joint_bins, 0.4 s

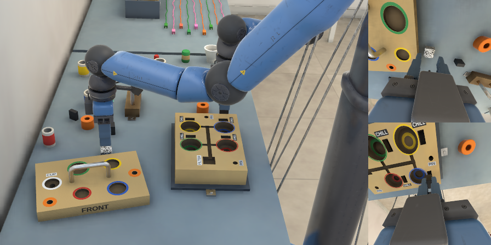R joints -37 -25 134 0 -109 37, 236 -98 110, 0 0 -100, 0 -100 0, 12. L joints -24 28 65 0 -94 30, 558 7 65, 0 0 -100, 11 -99 0, 41. Torso joints 795. Base. Camera 398 1070 827, -4 -83 -56, -100 2 4

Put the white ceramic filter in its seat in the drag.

128 125 121 128 138 128 0 128 129 114 128 140 128 113 128 128 128 128
